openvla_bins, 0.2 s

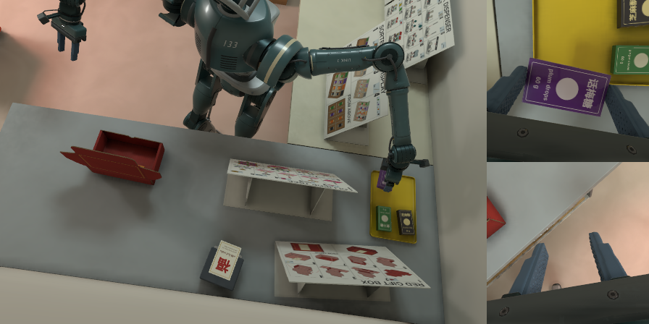R -618 -386 1236, -37 67 65, -80 -58 14, 50. L 541 54 1301, 17 40 90, -33 89 -33, 94. Base. Camera 1313, 8 -35 -93

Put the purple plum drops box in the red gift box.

128 128 128 128 128 128 117 106 108 103 141 110 161 185 128 128 128
